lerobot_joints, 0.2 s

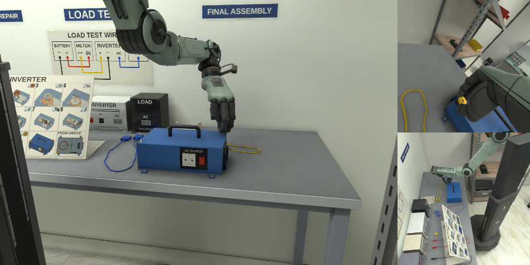R joints -46 26 61 -28 -113 132, 479 267 108, 1 -2 -100, -1 -100 2, 15, tips 17 37 148, 32 68 149, 9 73 149, -14 51 67. Torso joints 831. Base. Camera 170 -611 381, 24 92 -30, 97 -25 0
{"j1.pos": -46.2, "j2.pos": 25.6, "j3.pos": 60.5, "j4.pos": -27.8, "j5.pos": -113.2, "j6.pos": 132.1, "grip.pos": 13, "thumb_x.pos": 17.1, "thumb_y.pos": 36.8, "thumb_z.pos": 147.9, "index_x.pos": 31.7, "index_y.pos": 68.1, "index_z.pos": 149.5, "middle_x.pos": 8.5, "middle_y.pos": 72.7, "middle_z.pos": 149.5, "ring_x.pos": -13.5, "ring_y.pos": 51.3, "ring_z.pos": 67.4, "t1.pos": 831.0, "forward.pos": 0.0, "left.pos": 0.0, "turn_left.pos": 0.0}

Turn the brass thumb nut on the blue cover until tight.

{"j1.pos": -46.1, "j2.pos": 25.3, "j3.pos": 61.2, "j4.pos": -27.5, "j5.pos": -113.4, "j6.pos": 132.0, "grip.pos": 1, "thumb_x.pos": 16.6, "thumb_y.pos": 36.6, "thumb_z.pos": 148.0, "index_x.pos": 30.7, "index_y.pos": 68.1, "index_z.pos": 149.5, "middle_x.pos": 8.6, "middle_y.pos": 72.5, "middle_z.pos": 150.4, "ring_x.pos": -13.5, "ring_y.pos": 51.1, "ring_z.pos": 67.1, "t1.pos": 831.2, "forward.pos": 0.2, "left.pos": 0.0, "turn_left.pos": 0.0}
